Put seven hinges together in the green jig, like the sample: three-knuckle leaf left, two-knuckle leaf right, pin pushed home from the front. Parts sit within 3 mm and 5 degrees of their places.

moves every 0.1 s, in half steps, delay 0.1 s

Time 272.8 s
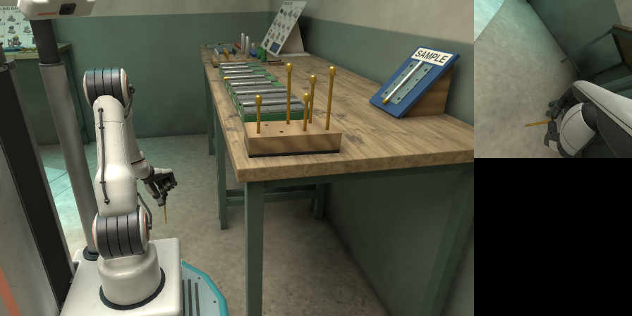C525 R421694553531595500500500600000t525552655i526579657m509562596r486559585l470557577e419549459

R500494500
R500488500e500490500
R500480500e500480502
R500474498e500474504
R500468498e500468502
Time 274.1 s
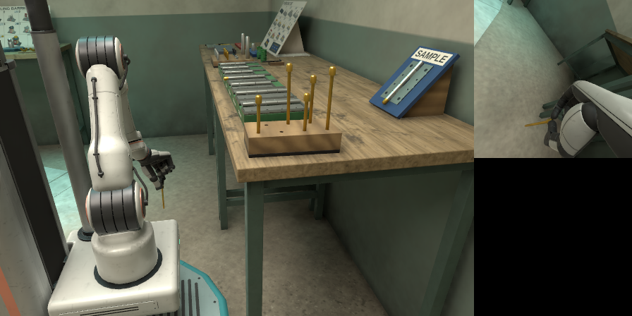C525 R421673553531595500500500600000t525552655i526579657m509562596r486559585l470557577e419529457

R500456500e500458500
R500458498e500458502
R502458498e500458502
R500456500e500458500
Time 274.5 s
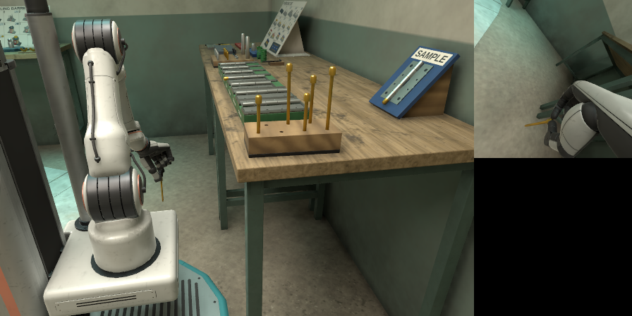C525 R421664553531595500500500600000t525552655i526579657m509562596r486559585l470557577e419520457

R500456500e500460500
R500460498e500460502
R502460498e500460502
R502458500e500460502
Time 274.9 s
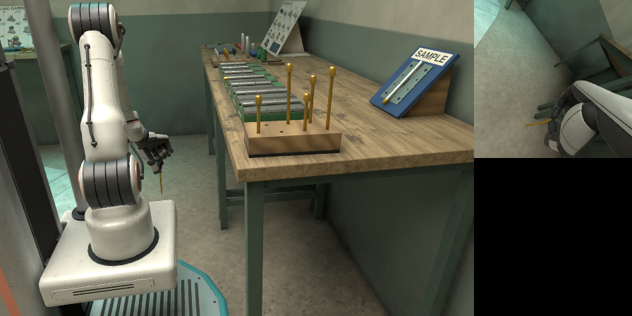C525 R421655553531595500500500600000t525552655i526579657m509562596r486559585l470557577e419511457

R500460500e500462502
R500456498e500460500
R500458498e500460500
R500458500e500460502
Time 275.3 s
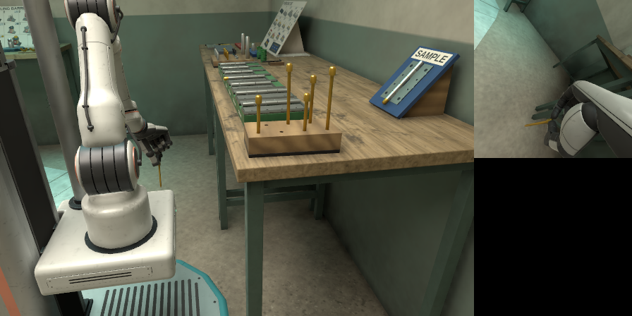C525 R421646553531595500500500600000t525552655i526579657m509562596r486559585l470557577e419502457

R502458500e500460502
R502458500e500458502
R500458498e500460502
R500460498e500460502
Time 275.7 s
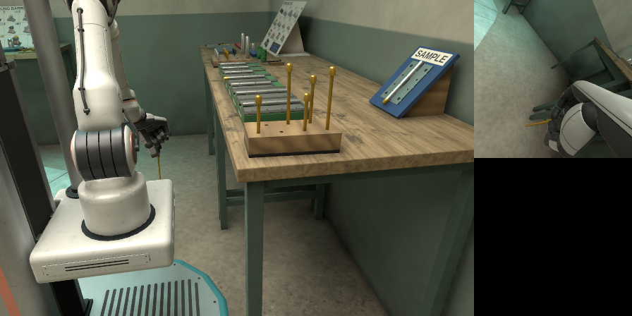C525 R421636553531595500500500600000t525552655i526579657m509562596r486559585l470557577e419491457

R500458498e500460500
R502458498e500460500
R502458500e500460500
R500460500e500462502
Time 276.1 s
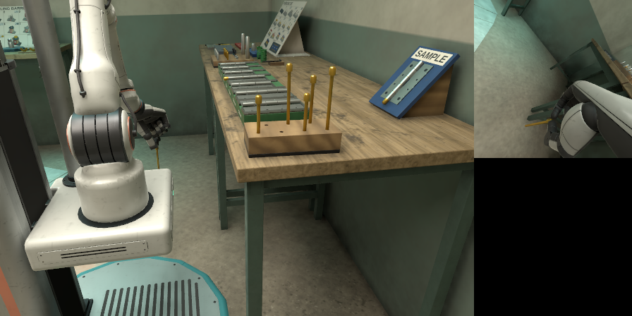C525 R421628553531595500500500600000t525552655i526579657m509562596r486559585l470557577e419485457

R500458498e500460502
R500458498e500458502
R502458500e500460502
R502458500e500460500
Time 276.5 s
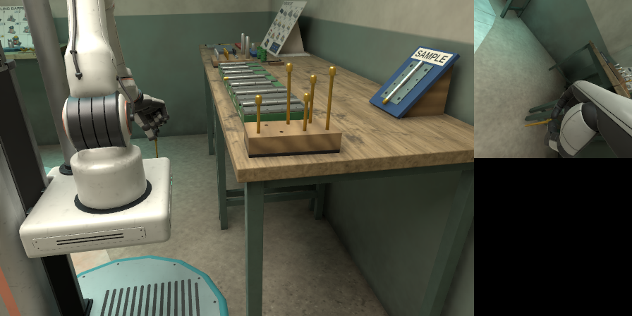C525 R421620553531595500500500600000t525552655i526579657m509562596r486559585l470557577e419476457

R500458498e500460502
R500462498e500460504
R500468498e498464508
R502472500e498470508
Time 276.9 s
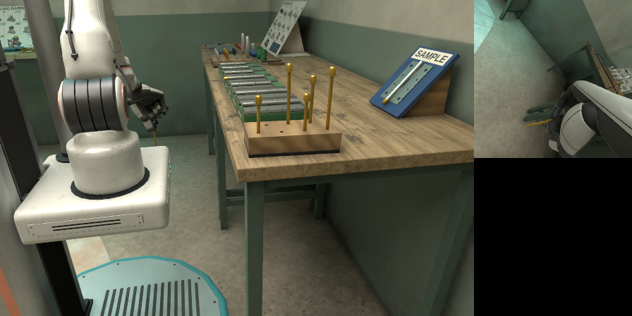C525 R421611553531595500500500600000t525552655i526579657m509562596r486559585l470557577e419467458

R502480498e500480506
R502488498e500490502
Rt500502499i501496498m500500501
hold
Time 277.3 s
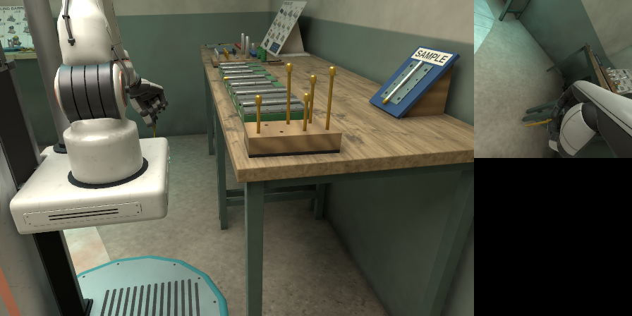C525 R421607553531595500500500600000t525552655i526579657m509562596r486559585l470557577e419462459

hold
R506480500500504502500
R512462501502508502500
R520446505504512502500
